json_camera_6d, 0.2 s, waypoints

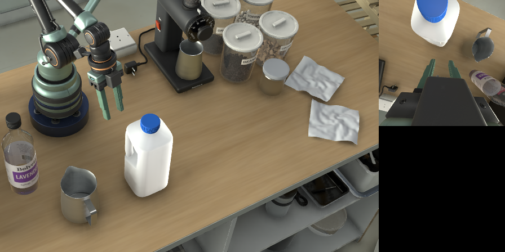R -197 -40 1634, 8 75 65, -69 51 -51, 34. Camera 1480, 10 -63 -77
{"arm": {"position": [-0.197, -0.040, 1.634], "rotation": [0.718, 0.407, -0.565, -0.691, 0.515, -0.508], "gripper": 0.034}}

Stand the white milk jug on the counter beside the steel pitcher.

{"done": true}
